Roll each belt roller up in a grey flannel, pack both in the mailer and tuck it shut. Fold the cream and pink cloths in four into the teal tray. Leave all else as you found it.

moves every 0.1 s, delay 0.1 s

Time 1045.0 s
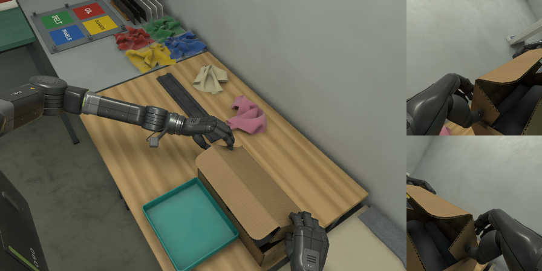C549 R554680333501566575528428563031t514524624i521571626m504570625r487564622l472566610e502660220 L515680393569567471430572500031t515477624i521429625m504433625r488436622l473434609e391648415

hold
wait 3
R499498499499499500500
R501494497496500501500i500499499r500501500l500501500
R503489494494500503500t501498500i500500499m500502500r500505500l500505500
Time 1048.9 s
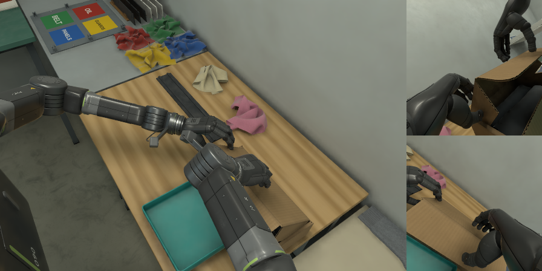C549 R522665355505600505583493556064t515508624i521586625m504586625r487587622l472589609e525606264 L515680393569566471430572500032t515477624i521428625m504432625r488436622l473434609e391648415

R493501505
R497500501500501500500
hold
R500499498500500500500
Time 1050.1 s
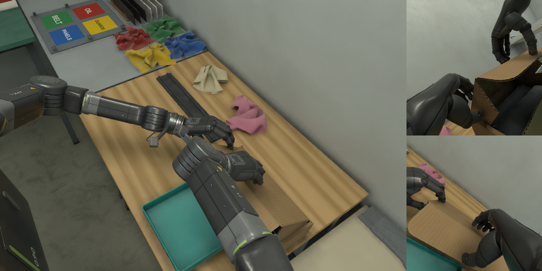C549 R521665356506600504584493553064t515507624i521586625m504586625r487587622l472589609e524606267 L515680393569567471430572500032t514477624i521428625m504432625r488436622l473434609e391648415

hold
hold
hold
hold
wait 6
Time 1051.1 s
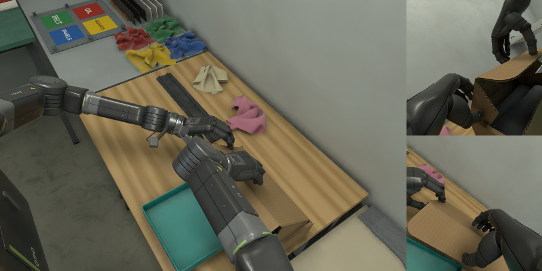C549 R521665356506600504584493553064t515507624i521586625m504586625r487587622l472589609e524606267 L515680393569567471430572500032t514477624i521428625m504432625r488436622l473434609e391648415

hold
hold
hold
hold
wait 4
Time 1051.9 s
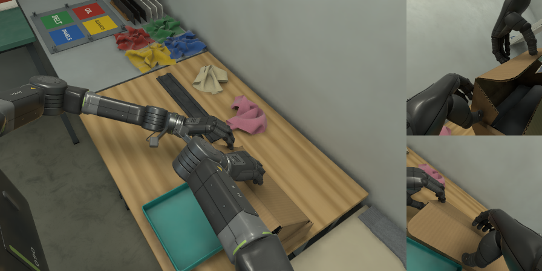C549 R521665356506600504584493553064t515507624i521586625m504586625r487587622l472589609e524606267 L515680393569567471430572500032t514477624i521428625m504432625r488436622l473434609e391648415

hold
hold
hold
hold
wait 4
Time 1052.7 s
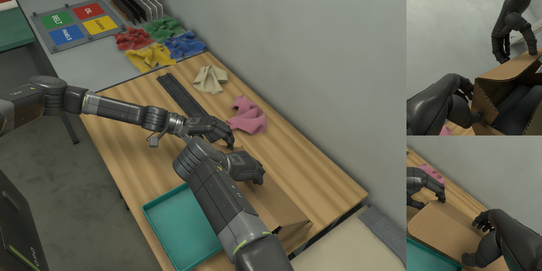C549 R521665356506600504584493553064t515507624i521586625m504586625r487587622l472589609e524606267 L515680393569567471430572500032t515477624i521428625m504432625r488436622l473434609e391648415

hold
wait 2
R500500499
R501501499499500501500
R502503499499500502500
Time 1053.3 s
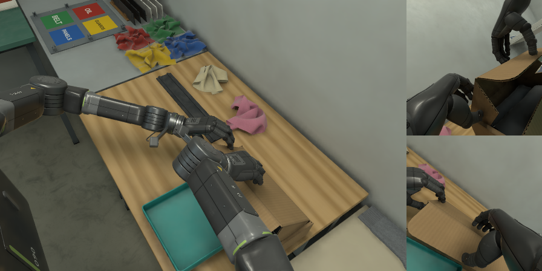C549 R521666356506600504584493553064t515507624i521586625m504586625r487587622l472589609e524606267 L515680393569567471430572500032t514477624i521428625m504432625r488436622l473434609e391648415

R502503500499500502500
R501504499
R500504499500500501500t500501500i500499500m500499500r500499500
R500504498500500500500 Lm500499500r500498500l499498500
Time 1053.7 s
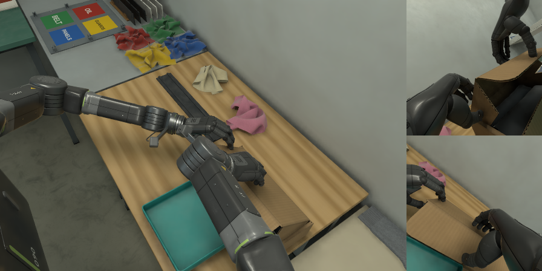C549 R521667356504600502584495554064t515507624i521586625m504586625r487587622l472589609e524607267 L515680393569567471430572500032t514477624i521428625m504432625r488436622l473434609e391648415

R499504498501501497500m501500500l500499500 L499498499t501501500i500501500m500497500r500494500l499494500
R498505497503501494500t500506500i499497500m500499500 L499497500i499500500m500496500r500492500l500492500
R497505497505500493500t500510500i499495500m500498500r500498500l500498500 L498495501t501502500i500499500m500496500r500492500l500493500
R497505497506500492500t500508500i500496500r500494500l500495500 L498494502i500499500
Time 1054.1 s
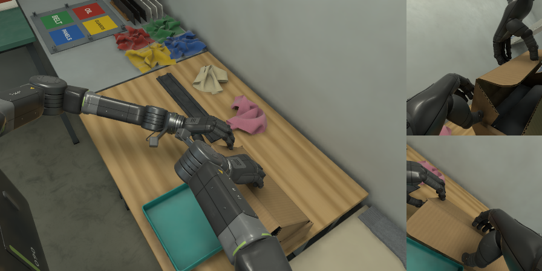C549 R521669356509599505584490553061t515509624i521585625m504586625r487586622l472588609e524609267 L515680393569567471430572500035t515478624i521428625m504429625r488430622l473428609e391647415

R497506496506500490500t500507500i500495500m500497500l500494500e500506500 L498494502t500501500i500499500m500498500l500497500
R497505497506500490500t500506500i500495500m500496500r500494500l500495500e500504501 L498495502
R497505497506500491500i500495500l500497500 L497495502l500499500
R498505497505500492500t500506500i500495500m500497500r500496500l500498500 L496495503
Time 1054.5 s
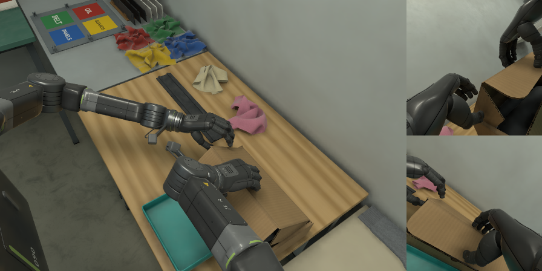C549 R521671356522597514582474551055t515513625i521583625m504583625r487580622l472581609e524612267 L514678395569567471430572500037t515479624i521427625m504427625r488426622l473424609e390646416

R498505498504500493500r500499500l500498500 L495494504
R499505498504500493500t500504500m500498500l500498500 L493494506
R499505498505500493500m500498500r500499500l500498500 L492494506
R499505498505500493500t500503500i500498500 L491495507
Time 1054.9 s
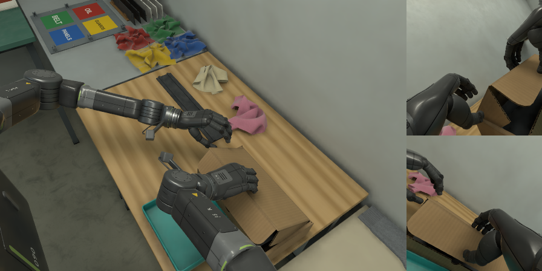C549 R520673356532593520579463549052t515514625i521581625m504581625r487579622l472579609e524615268 L512676397569567471430572500038t515480624i521427625m504427625r488426622l473424609e387643417

R499504498504500493500 L491495507
R499504498504500493500 L491496507
R499504498504500494500t500505499i500497500m500498500l500499500 L492497506
R500504498504500494500t500506499r500499500 L494498504
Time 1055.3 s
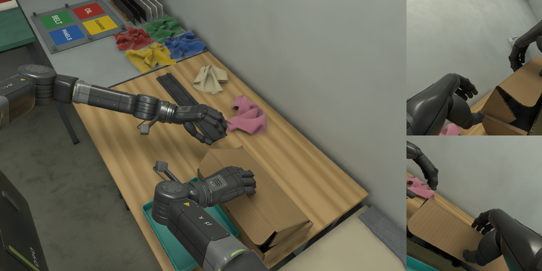C549 R520675356540588525575453547051t515514625i521580626m504581625r487578622l472578609e523618269 L508675401569567471430572500038t515480624i521427625m504427625r488426622l473424609e384641418

R500503498504500494500t501507499i500496500e498504505 L495498504
R500503499504500493500 L495499503
R500502499504500493500t500507499i500495499m500497499l500498500 L495499503
R500503499504500494500r500499500 L496499503
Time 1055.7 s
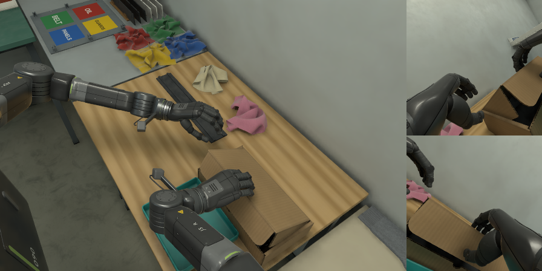C549 R520676356548583530570444544048t515516624i521579626m504580625r487578622l472577609e523621271 L506675403569567471430572500038t515480624i521427625m504427625r488426622l473424609e382640419

R500503498503500495500t500507499 L496498503
R500503498503500495500m500497500 L496499502
R500502498503500495500i500496500r500499500 L497499501
R500501499502500496500l500499500 L498499500
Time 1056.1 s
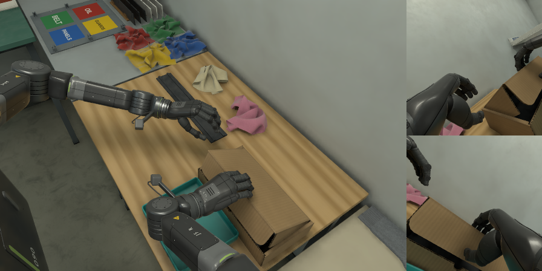C549 R520677356553578533566437541046t515517624i521578625m504579625r487578622l472575609e522623272 L504675404569567471430572500038t515480624i521427625m504427625r488426622l473424609e381639419

R501501499502500498500t500507500i500495500 L498498500
R501501499501500499500r501499500
Rm500497500r501498500l500499500 L500499499
Rt500507499i500495499
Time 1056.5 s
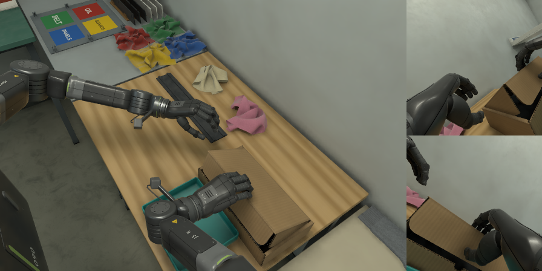C549 R520677356555576535564435540044t515518624i521577625m504578625r488577622l472574609e522624272 L504675405569567471430572500038t515480624i521427625m504427625r488426622l473424609e381639419

Rt500505499l500499500
Rt500504500i500497500
Rt500503500
Rt500502500i500498500m500499500
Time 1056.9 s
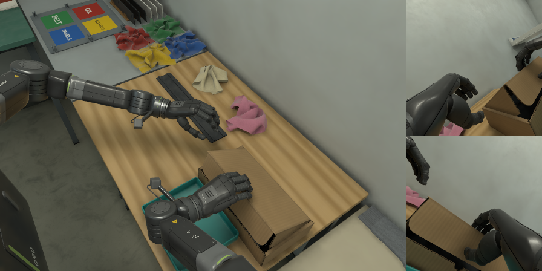C549 R520677356555576535564435540044t515518624i521576625m504577626r488576622l472573609e522624272 L504675405569567471430572500038t515480624i521427625m504427625r488426622l473424609e381639419

L500498498
Rt500501500i500499500
L500498498
hold
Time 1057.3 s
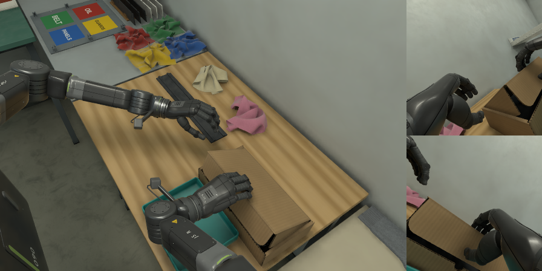C549 R520677356555576535564435540044t515517624i521577626m504577626r488576622l472573609e522624272 L504675405569567471430572500038t515480624i521427625m504427625r488426622l473424609e381639419

Rt500501500
hold
hold
hold
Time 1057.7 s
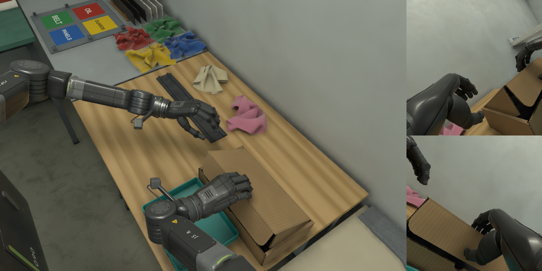C549 R520677356555576535564435540045t515517625i521577626m504577626r488576622l472573609e522624272 L504675405569567471430572500038t515480624i521427625m504427625r488426622l473424609e381639419

hold
hold
hold
hold
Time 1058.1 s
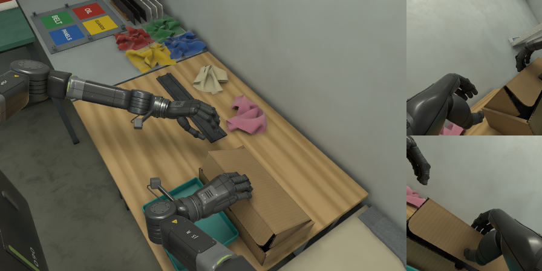C549 R520677356555576535564435540045t515517625i521577626m504577626r488576622l472573609e522624272 L504675405569567471430572500038t515480624i521427625m504427625r488426622l473424609e381639419

hold
hold
hold
hold
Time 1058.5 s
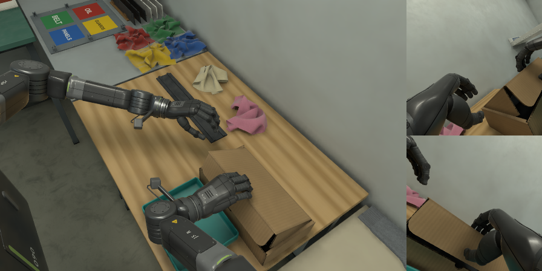C549 R520677356555576535564435540045t515517625i521577626m504577626r488576622l472573609e522624272 L504675405569567471430572500038t515480624i521427625m504427625r488426622l473424609e381639419

hold
hold
hold
hold
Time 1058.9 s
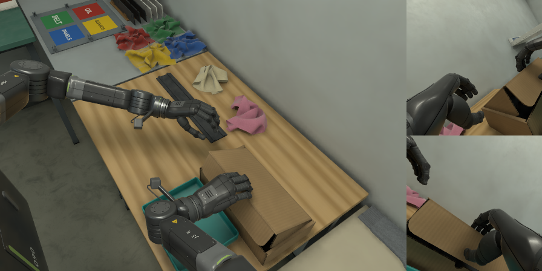C549 R520677356555576535564435541045t515517625i521577626m504577626r488576622l472573609e522624272 L504675405569567471430572500038t515480624i521427625m504427625r488426622l473424609e381639419

hold
hold
hold
hold
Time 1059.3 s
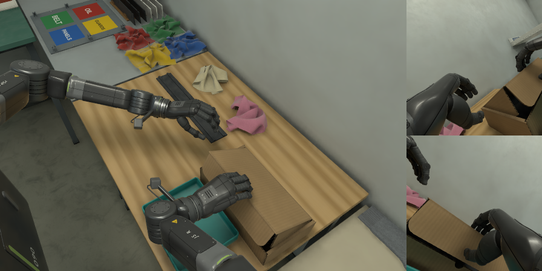C549 R520677356555576535564435541045t514517625i521577626m504577626r488576622l472573609e522624272 L504675405569567471430572500038t515480624i521427625m504427625r488426622l473424609e381639419

hold
hold
hold
hold
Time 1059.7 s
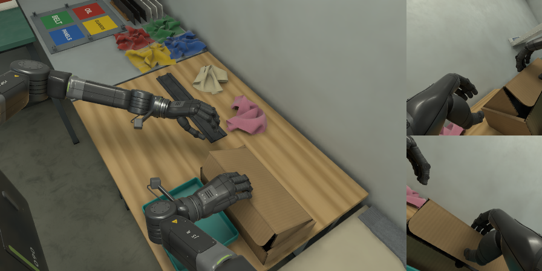C549 R520677356555576535564435541045t514517625i521577626m504577626r488576622l472573609e522624272 L504675405569567471430572500038t515480624i521427625m504427625r488426622l473424609e381639419

hold
hold
hold
hold
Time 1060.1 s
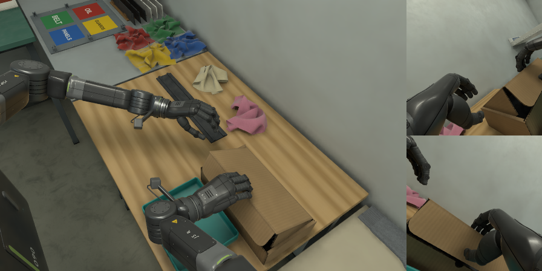C549 R520677356555576535564435541045t514517625i521577626m504577626r488576622l472573609e522624272 L504675405569567471430572500038t515480624i521427625m504427625r488426622l473424609e381639419

hold
hold
hold
hold
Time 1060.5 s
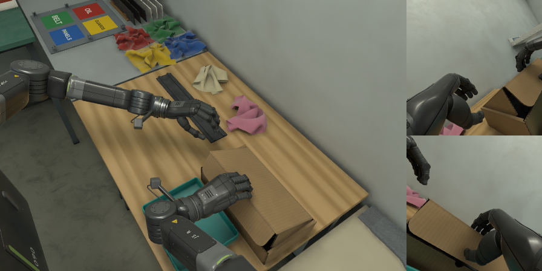C549 R520677356555576535564435541045t515517625i521577626m504577626r488576622l472573609e522624272 L504675405569567471430572500038t515480624i521427625m504427625r488426622l473424609e381639419

hold
hold
hold
hold
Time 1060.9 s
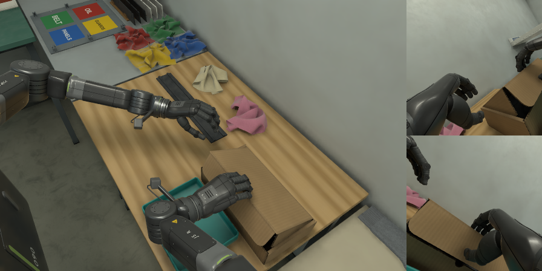C549 R520677356555576535564435540045t515517625i521577626m504577626r488576622l472573609e522624272 L504675405569567471430572500038t515480624i521427625m504427625r488426622l473424609e381639419

hold
hold
hold
hold
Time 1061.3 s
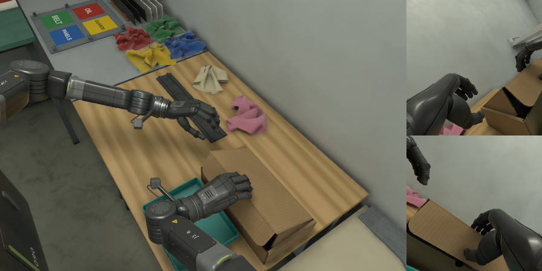C549 R520677356555576535564435540045t515517625i521577626m504577626r488576622l472573609e522624272 L504675405569567471430572500038t515480624i521427625m504427625r488426622l473424609e381639419

hold
hold
hold
hold
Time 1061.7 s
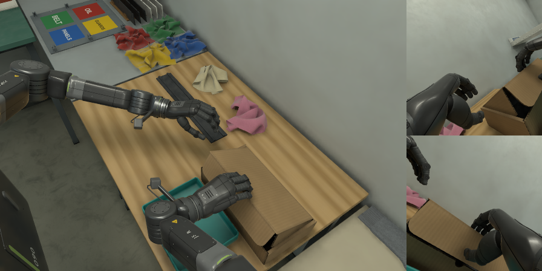C549 R520677356555576535564435540045t515517625i521577626m504577626r488576622l472573609e522624272 L504675405569567471430572500038t515480624i521427625m504427625r488426622l473424609e381639419

hold
hold
hold
hold
hold
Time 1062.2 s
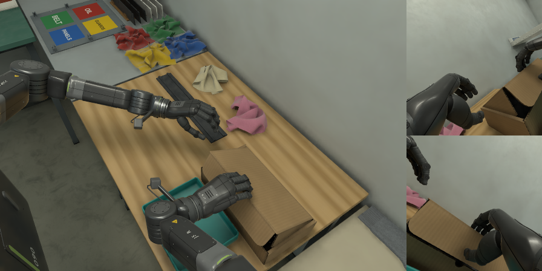C549 R520677356555576535564435540045t515517625i521577626m504577626r488576622l472573609e522624272 L504675405569567471430572500038t515480624i521427625m504427625r488426622l473424609e381639419

hold
hold
hold
hold
hold
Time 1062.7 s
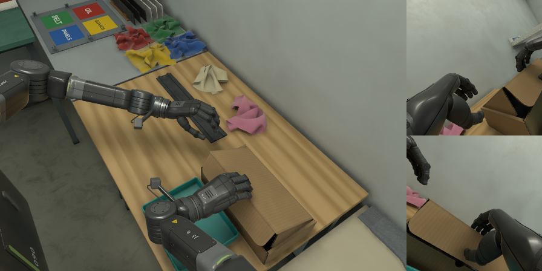C549 R520677356555576535564435540045t515517625i521577626m504577626r488576622l472573609e522624272 L504675405569567471430572500038t515480624i521427625m504427625r488426622l473424609e381639419

hold
hold
hold
hold
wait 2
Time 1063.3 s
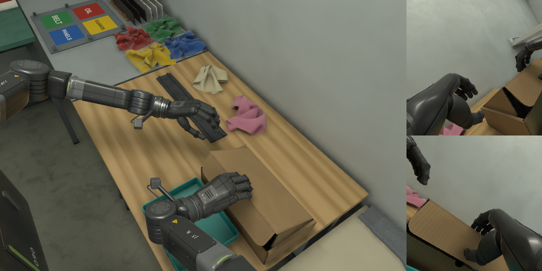C549 R520677356555576535564435540045t515517625i521577626m504577626r488576622l472573609e522624272 L504675405569567471430572500038t515480624i521427625m504427625r488426622l473424609e381639419

hold
hold
hold
hold
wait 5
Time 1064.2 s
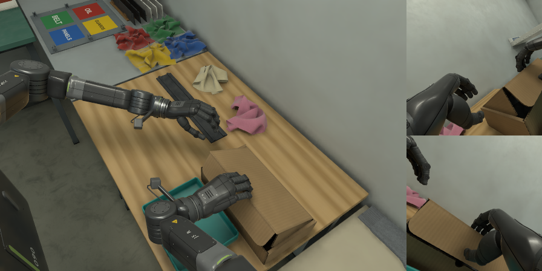C549 R520677356555576535564435540045t515517625i521577626m504577626r488576622l472573609e522624272 L504675405569567471430572500038t515480624i521427625m504427625r488426622l473424609e381639419

hold
hold
hold
hold
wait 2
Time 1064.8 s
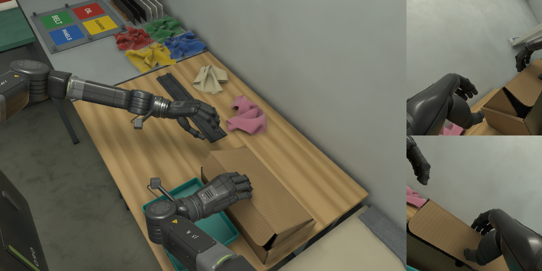C549 R520677356555576535564435540045t515517625i521577626m504577626r488576622l472573609e522624272 L504675405569567471430572500038t515480624i521427625m504427625r488426622l473424609e381639419

hold
hold
hold
hold
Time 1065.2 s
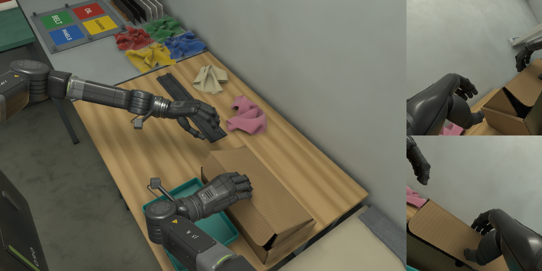C549 R520677356555576535564435540045t515517625i521577626m504577626r488576622l472573609e522624272 L504675405569567471430572500038t515480624i521427625m504427625r488426622l473424609e381639419

hold
hold
hold
hold
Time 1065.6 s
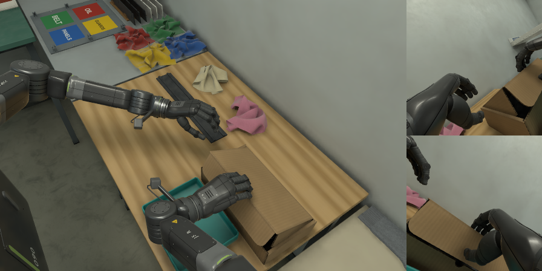C549 R520677356555576535564435540045t515517625i521577626m504577626r488576622l472573609e522624272 L504675405569567471430572500038t515480624i521427625m504427625r488426622l473424609e381639419

hold
hold
hold
hold
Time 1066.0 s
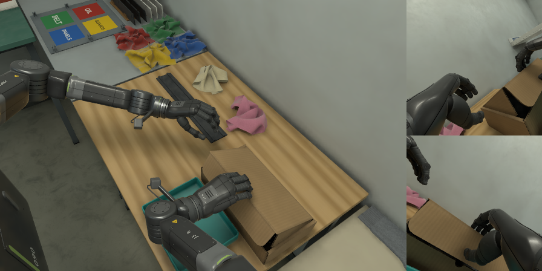C549 R520677356555576535564435540045t515517625i521577626m504577626r488576622l472573609e522624272 L504675405569567471430572500038t515480624i521427625m504427625r488426622l473424609e381639419

hold
hold
hold
hold
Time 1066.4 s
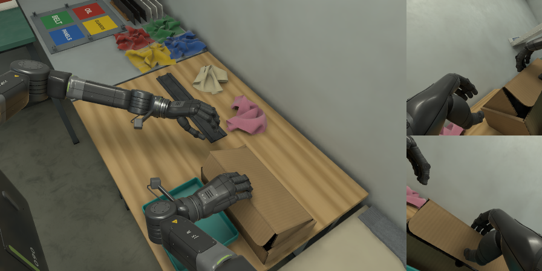C549 R520677356555576535564435540045t515517625i521577626m504577626r488576622l472573609e522624272 L504675405569567471430572500038t515480624i521427625m504427625r488426622l473424609e381639419

hold
hold
hold
hold
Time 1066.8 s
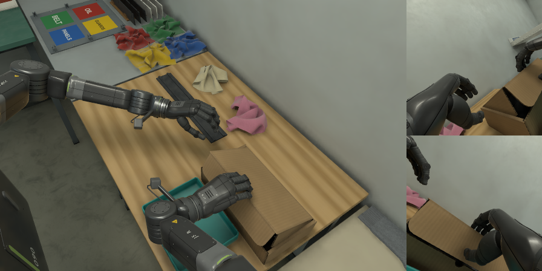C549 R520677356555576535564435540045t515517625i521577626m504577626r488576622l472573609e522624272 L504675405569567471430572500038t515480624i521427625m504427625r488426622l473424609e381639419

hold
hold
hold
hold
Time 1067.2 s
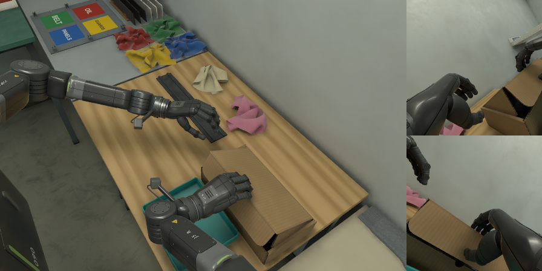C549 R520677356555576535564435540045t515517625i521577626m504577626r488576622l472573609e522624272 L504675405569567471430572500038t515480624i521427625m504427625r488426622l473424609e381639419

hold
hold
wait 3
R500500499501500498500
R500500499502500497500r500499500l500503500
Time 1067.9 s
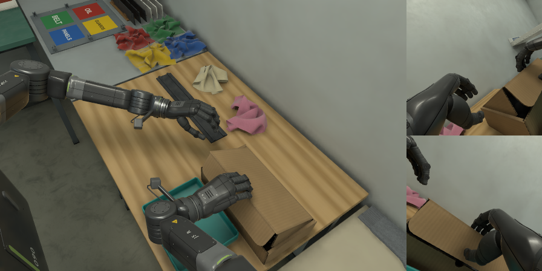C549 R520677356556575535563434540045t515517625i521577626m504577626r488576622l472573609e522624272 L504675405569567471430572500038t515480624i521427625m504427625r488426622l473424609e381639419

R500501499503500496500i500498500m500498500r499500500l500504500
R500502499504500495500r499499500l500502500
R500503499504500495500t501507499i500497499m500498499r500495500l500497500
R500503499504500495500t501510499i499495499m500497499
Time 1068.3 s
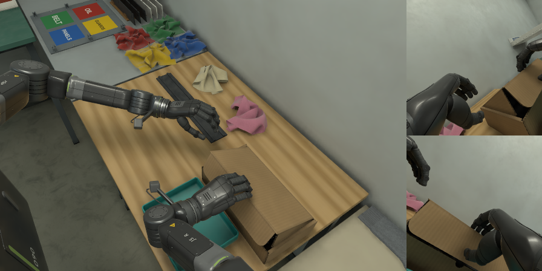C549 R520678356560570538559428537044t514517625i521575626m504576626r487574622l472576609e521627273 L504675405569567471430572500038t515480624i521427625m504427625r488426622l473424609e381639419

R501502499503500495500r500498499
R500502498503500494500t501510499i500496500r500497499l500498500
R500502498503500495500t500506499e496513500
R500503498503500495500i500496500m500498500r500499500l500498500
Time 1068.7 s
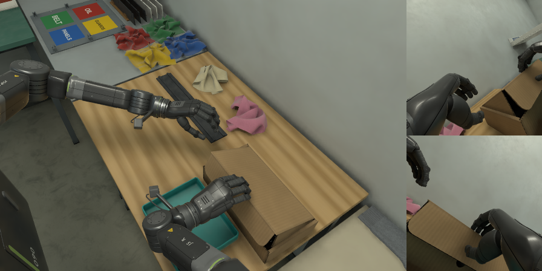C549 R520679356565564541554423534033t515525624i521573625m504574625r487572621l472572609e520630273 L504675405569567471430572500038t515480624i521427625m504427625r488426622l473424609e381639419

R501503499503500496500t500501500i500498500l501500500e496515497
R501502499503500497500t500498500i500499500m500499500r500502500l500502500
Rt500496501i500501500m500501500l500504500
Rt500495501r500502500
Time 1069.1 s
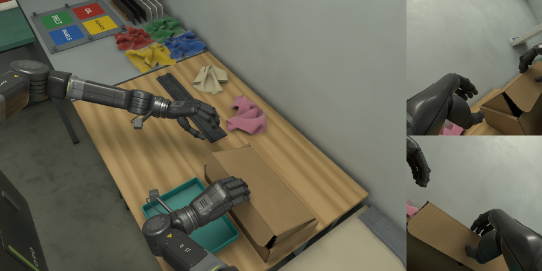C549 R521679356568560543551420531033t515524624i521572626m504573625r487573622l472573609e519634272 L504675405569567471430572500038t515480624i521427625m504427625r488426622l473424609e381639419

R500500499
Rt499496500l500501500
hold
hold
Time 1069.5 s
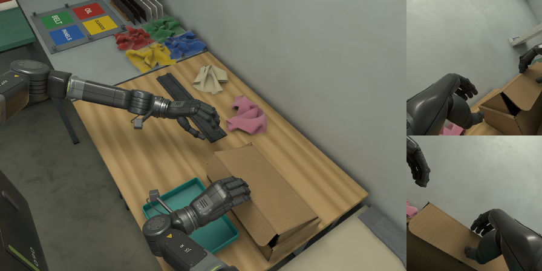C549 R521680356568560543551420531038t515521624i521573626m504574625r487573622l472575609e519634272 L504675405569567471430572500038t515480624i521427625m504427625r488426622l473424609e381639419

hold
hold
Rt500498501
hold
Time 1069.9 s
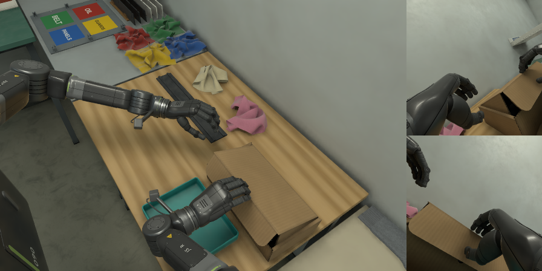C549 R521680356568560543551420531038t515520624i521573626m504574625r487574622l472576609e519634272 L504675405569567471430572500038t515480624i521427625m504427625r488426622l473424609e381639419

hold
hold
hold
Rt500499500
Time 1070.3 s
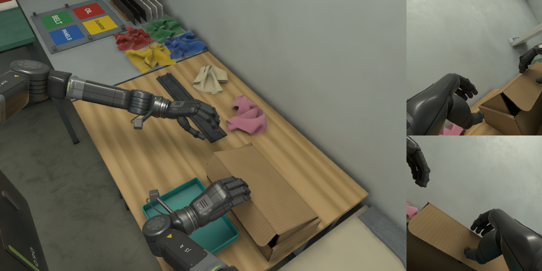C549 R521679356568560543551420531039t515520625i521573626m504574625r487574622l472576609e519634272 L504675405569567471430572500038t515480624i521427625m504427625r488426622l473424609e381639419

hold
hold
hold
Rt499500500
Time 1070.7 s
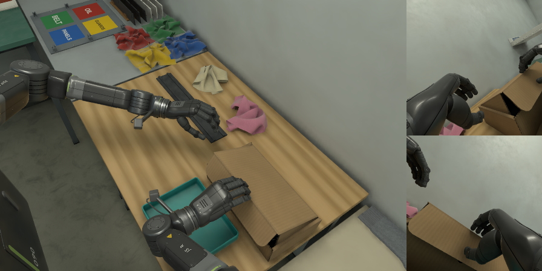C549 R521680356568560543551420531039t515520625i521573626m504574625r487574622l472576609e519634272 L504675405569567471430572500038t515480624i521427625m504427625r488426622l473424609e381639419

hold
hold
hold
hold
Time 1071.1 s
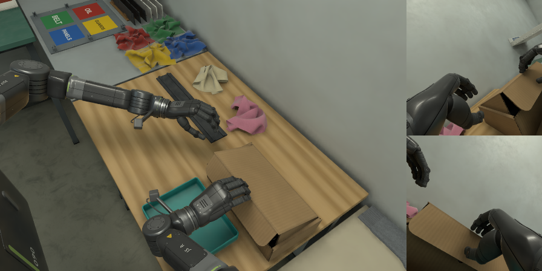C549 R521680356568560543551420531038t515520625i521573626m504574625r487574622l472576609e519634272 L504675405569567471430572500038t515480624i521427625m504427625r488426622l473424609e381639419

Rt500500499
hold
hold
hold
